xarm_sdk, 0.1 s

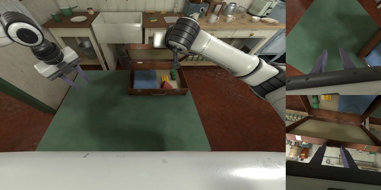R 635 -103 312, 86 1 -52, -1 100 0, 50. L 463 304 201, 18 0 -98, 75 -65 14, 45. Base. Head 0 55. Camera 142 0 560, 57 0 -82, 0 -100 0
right.set_servo_cartesian([634.9, -102.9, 312.3, -179.9, 58.9, -179.5])
right.set_gripper_position(332)
left.set_servo_cartesian([463.1, 303.7, 201.4, 172.1, -6.5, 49.9])
left.set_gripper_position(298)
base.move(0.0, 0.0, 0.0)
head.move(0.0, 55.0)

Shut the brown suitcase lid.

right.set_servo_cartesian([632.0, -104.0, 308.4, -179.9, 58.5, -179.5])
right.set_gripper_position(311)
left.set_servo_cartesian([463.2, 303.3, 201.1, 172.2, -6.5, 49.9])
